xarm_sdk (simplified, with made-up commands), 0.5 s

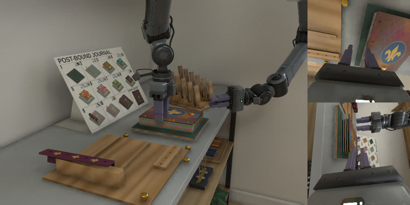R 295 -22 908, 77 64 -7, 1 10 99, 13. L 428 173 899, 0 1 -100, 0 -100 -1, 38. Base. Camera 87 997 1220, 39 -87 -29, -91 -41 -1
right.set_servo_cartesian([295.3, -21.8, 907.9, 93.9, 4.2, 130.1])
right.set_gripper_position(120)
left.set_servo_cartesian([428.2, 172.8, 898.8, -179.2, -0.1, 0.3])
left.set_gripper_position(345)
base.move(0.0, 0.0, 0.0)

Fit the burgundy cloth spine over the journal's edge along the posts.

right.set_servo_cartesian([290.3, -25.6, 934.3, 93.8, 4.2, 130.0])
left.set_servo_cartesian([448.4, 291.3, 918.7, -173.2, 0.4, 4.7])
left.set_gripper_position(459)
